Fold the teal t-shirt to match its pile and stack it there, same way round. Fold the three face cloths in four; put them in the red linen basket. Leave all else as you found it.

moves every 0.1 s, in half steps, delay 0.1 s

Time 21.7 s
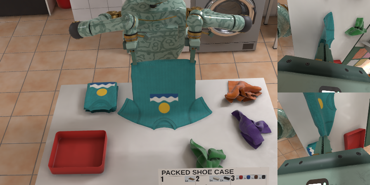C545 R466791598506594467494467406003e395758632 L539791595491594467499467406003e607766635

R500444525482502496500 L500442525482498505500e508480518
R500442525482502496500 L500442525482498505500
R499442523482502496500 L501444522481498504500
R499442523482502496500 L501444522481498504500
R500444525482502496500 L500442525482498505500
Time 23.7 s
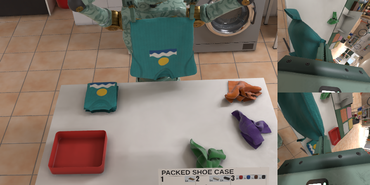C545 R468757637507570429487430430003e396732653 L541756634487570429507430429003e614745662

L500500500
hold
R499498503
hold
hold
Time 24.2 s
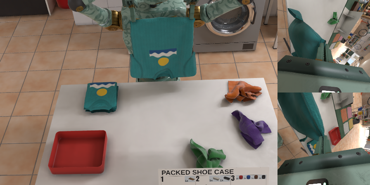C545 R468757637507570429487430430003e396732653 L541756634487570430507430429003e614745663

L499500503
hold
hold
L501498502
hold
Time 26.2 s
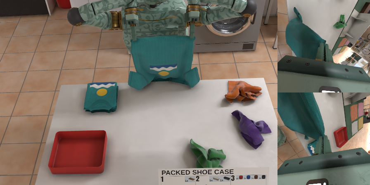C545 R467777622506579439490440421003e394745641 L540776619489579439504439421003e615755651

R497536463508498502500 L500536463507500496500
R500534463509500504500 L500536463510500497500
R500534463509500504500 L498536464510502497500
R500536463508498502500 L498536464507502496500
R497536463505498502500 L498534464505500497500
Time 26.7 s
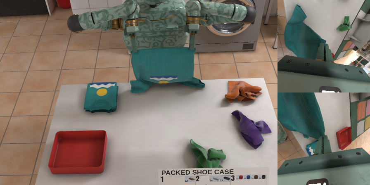C545 R467787611504584446492446416003e393752636 L540787608491584446500446416003e613762644

R496536465504500502500 L498534464505500497500
R499534466504500502500 L499534466503500498500
R501534465504500502500 L499536466503500498500
R500534463504500502500 L498536464503500498500
R498534464505500502500 L498534464503500498500e492536477
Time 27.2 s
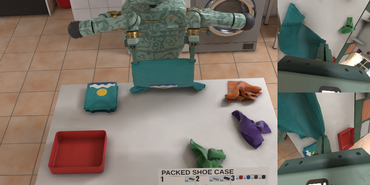C545 R466798601502586450494450414003e393759633 L539797598494587450499450413003e611768638

R498536464505500502500 L498534464503500498500
R499536466504500502500 L498534464503500498500
R499534466504500502500 L498534464503500498500
R498534464504500502500 L499534466503500498500
R498534464504500502500 L498534464503500498500
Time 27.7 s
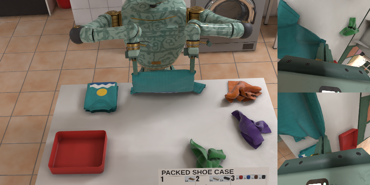C545 R466809590500589454495454411003e395766629 L539808587496589454498454411003e608778632

R501534465505500502500 L498534464503502498500
R501534465 L498536464503502498500
R498536464503500501500 L499536466503500498500
R498534464504498502500 L498534464503500498500
R498534464504498502500 L498532464503500498500
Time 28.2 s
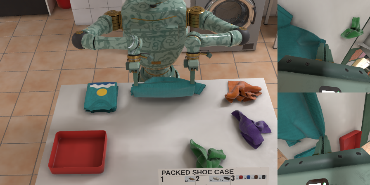C545 R465818580499591458495458409003e397771626 L538817578497591458496458409003e605784629

R498534464503500501500 L498534464503500498500
R498534464503500501500 L498534464
R500534463503500501500 L498534464502500499500
R500534463503500498500 L498534464503500501500
R500534463503500498500 L499534462503500501500
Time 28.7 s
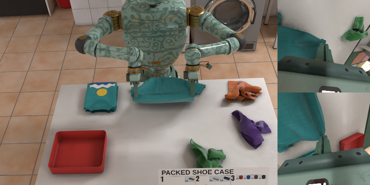C545 R465828570498592461496461408003e400777623 L538827567499592461496461408003e600790625

R498534464 L497532463
R498534464503500501500 L498532464502500499500
R500532463 L498534464503500501500
R500534463502500499500 L498534464503500501500
R498534464502500499500 L500534463
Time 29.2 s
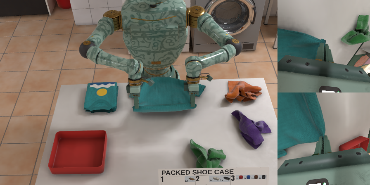C545 R464838560498593464496464407003e405783620 L537837557498593464496464407003e595796622

R498534464 L497532463502500499500
R500534463503500501500 L497534463
R499534462 L499532462503500501500
R498530460502500499500 L501530461
R498530460502500499500 L498530460
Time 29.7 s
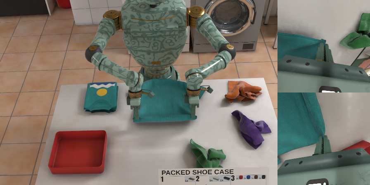C545 R464847549498594467496467406003e412789618 L537847546498594467496467406003e587801618

R500530459503500501500 L497528458502500499500
R500532459503500501500 L497528458
R500528463502500499500 L499528462502500499500
R500516479 L499518478
hold
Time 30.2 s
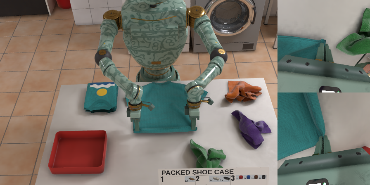C545 R463856538499595469496469405003e424795615 L537855536499595470495470405003e576804614

hold
hold
R500500500
hold
hold
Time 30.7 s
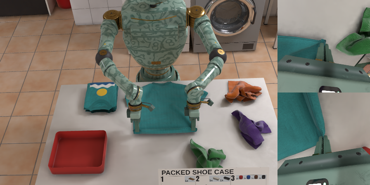C545 R463856538499595469496469405003e425795615 L536855535499595469495469405003e575804614

hold
hold
R499500498498500501512 L501500497498500501512
R499502494497500499527 L501500493497500502527
R501502493496500500500 L500502491496500500500
R501502493496500500503 L498502492496500500503
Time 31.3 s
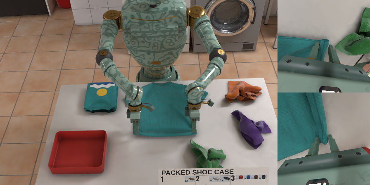C545 R463856537499595468496468406030e425796615 L537856534498595468496467406030e575805614

R500500491496500500500 L500500491496500500500
R499498489496500500504 L500498491496500500503
R499498489 L499498489
R500498491497500499503 L499498489497500499504
R499498489496500500500 L499498489496498500500
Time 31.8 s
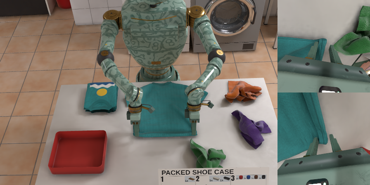C545 R463857534499593464496464407040e427796615 L536856531498593464496464407040e572805614

R500498491 L500498491
R502498495
hold
L500498500
hold
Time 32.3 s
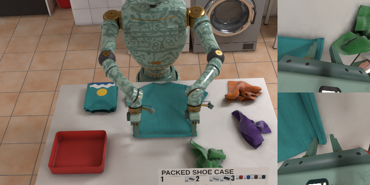C545 R463857532498593463496463407040e428797615 L536856530498593463496463407040e572805613

hold
hold
R499496498496500500497 L499496498493500499497
R499494494488500500496 L500494496488502500496
R500492491487500501500 L501492493489502501500
R500492491488500500500 L500492491489500501500
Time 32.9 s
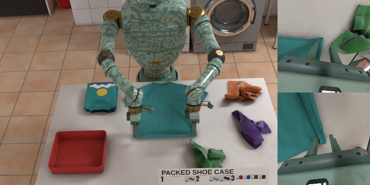C545 R463856532498591459496459409036e427797615 L536856529498591459496459409036e573805614

R501490490488500500500 L499492489488500500500
R499490489488500500496 L500490488488500500496
R499488487488500500500 L500488488489500501500
R499490487489500501500 L500490488489500501500
R499492487491500500500 L500492488491500500500
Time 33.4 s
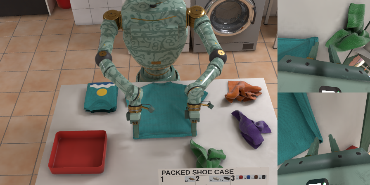C545 R463854528498586450496450414032e424797616 L536853525497587450496450414032e575806615

R499494487493500499500 L499494487493498499500
R499496487496500500500 L498496485494498501500
R499496487496500500497 L499496487496500500497
R499496487496500500497 L499496487496500500500
R499496487496500500500 L499494487496500500500
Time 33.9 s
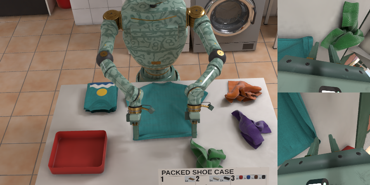C545 R463853524498583445496445417030e425797615 L536852521498583445497445417029e574806614

hold
L501498497497500499500
L500498500
hold
hold
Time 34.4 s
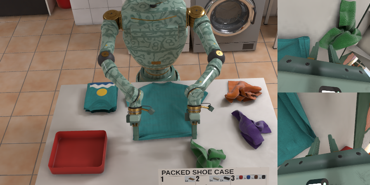C545 R463852522498582443496443418029e427798615 L536852519498582443497442418029e572806614

hold
R500484500503500501504 L501486502503500501504
R500472500504500500508 L501472502507500501507
R501466502506500499500 L499464503507500501500
R502468503509500500503 L498466501506500499504
R501468502509500500500 L498468501509500500500
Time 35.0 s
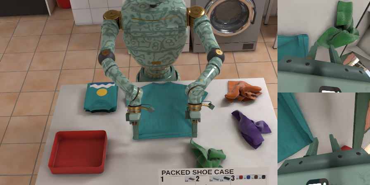C545 R463847522498584446496446416040e429794615 L536846520498584446497446416040e571802613

R501468502507500501500 L500470500509500500500
R499480503 L501480502
hold
hold
hold
